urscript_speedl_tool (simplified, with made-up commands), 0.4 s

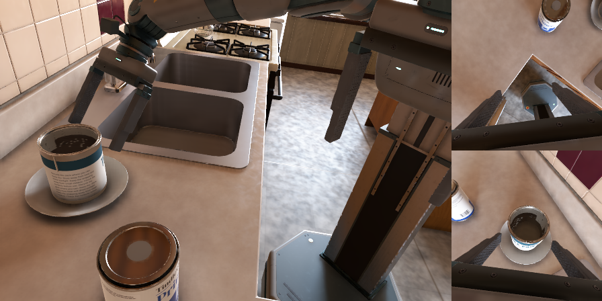R -234 351 538, -37 80 -48, -80 -1 60, 128. L 211 198 297, 0 100 0, -61 0 79, 128. Camera 1386, 6 57 82, 99 -10 0

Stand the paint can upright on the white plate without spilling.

right: speedl(in_tool([-0.034, -0.002, -0.064, 0.00, 0.00, 0.00]), a=5)
right: rq_move(0)
left: speedl(in_tool([0.000, 0.000, 0.000, 0.00, 0.00, 0.00]), a=5)
left: rq_move(0)
